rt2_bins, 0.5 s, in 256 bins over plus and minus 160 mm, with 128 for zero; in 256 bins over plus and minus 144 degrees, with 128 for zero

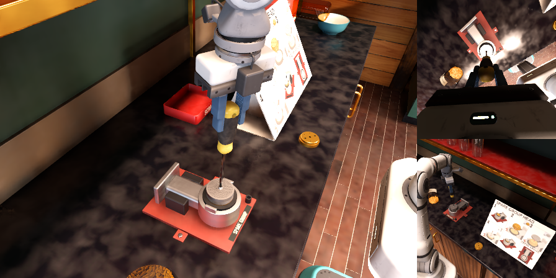R 481 245 1187, 5 -2 -100, -51 -86 -1, 31. Base. Camera 319 640 1506, 34 -68 -65, -88 -47 2

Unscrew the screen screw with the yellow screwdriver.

0 128 127 134 127 128 166 254 128 128 128
